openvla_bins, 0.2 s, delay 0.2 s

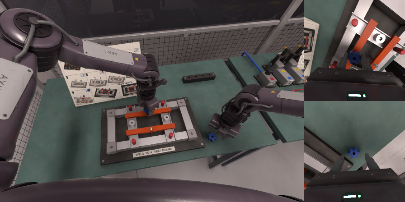R 302 155 696, 0 56 83, 84 45 -30, 66. L -19 42 715, 0 56 83, 55 69 -47, 40. Base. Head 3 56. Camera 709, 0 -56 -83

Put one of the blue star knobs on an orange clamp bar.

128 128 128 128 128 128 153 127 128 128 129 173 195 2 128 128 128 128 128
